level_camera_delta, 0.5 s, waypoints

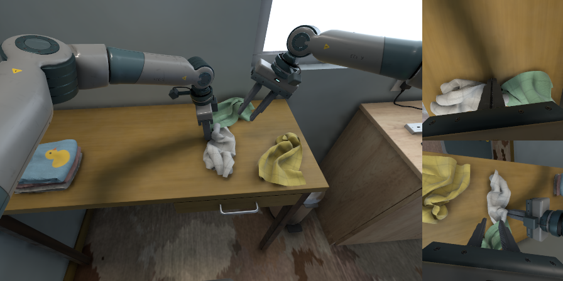R 118 458 516, -44 90 -3, -88 -43 19, 36. L -13 566 516, 9 100 0, -11 1 99, 3. Base. Head -5 49. Camera 1419, 0 75 66, 100 0 0

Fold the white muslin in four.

R500500500 L488490497501500494497 B500500500 E500500
